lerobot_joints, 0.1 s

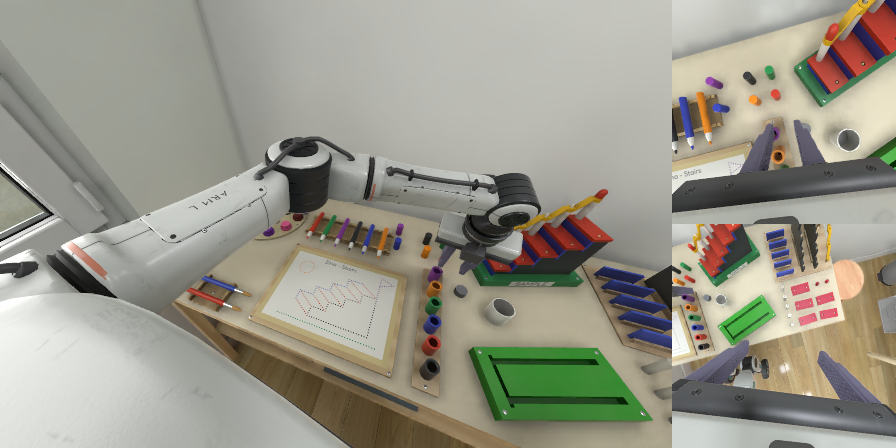R joints 14 110 21 112 -64 105 -137, 329 -419 1107, 17 -4 -98, -26 -97 0, 128. L joints 88 -1 -95 67 73 -79 72, 565 -52 830, 30 1 -95, 3 -100 0, 37. Torso joints 298. Base. Head 29 43. Camera 143 39 1273, 64 35 -68, 48 -88 0
{"right_j1.pos": 13.8, "right_j2.pos": 109.9, "right_j3.pos": 20.8, "right_j4.pos": 112.0, "right_j5.pos": -63.7, "right_j6.pos": 105.4, "right_j7.pos": -137.1, "right_grip.pos": 100, "left_j1.pos": 87.5, "left_j2.pos": -1.0, "left_j3.pos": -95.3, "left_j4.pos": 67.1, "left_j5.pos": 73.1, "left_j6.pos": -78.6, "left_j7.pos": 72.4, "left_grip.pos": 29, "t1.pos": 298.5, "forward.pos": 0.0, "left.pos": 0.0, "turn_left.pos": 0.0, "pan.pos": 28.6, "tilt.pos": 43.2}

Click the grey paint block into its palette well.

{"right_j1.pos": 14.0, "right_j2.pos": 109.4, "right_j3.pos": 20.5, "right_j4.pos": 112.5, "right_j5.pos": -64.1, "right_j6.pos": 105.2, "right_j7.pos": -136.8, "right_grip.pos": 100, "left_j1.pos": 86.9, "left_j2.pos": -6.9, "left_j3.pos": -95.6, "left_j4.pos": 61.4, "left_j5.pos": 73.5, "left_j6.pos": -78.1, "left_j7.pos": 71.6, "left_grip.pos": 29, "t1.pos": 301.8, "forward.pos": 0.1, "left.pos": 0.0, "turn_left.pos": 0.0, "pan.pos": 28.5, "tilt.pos": 43.2}
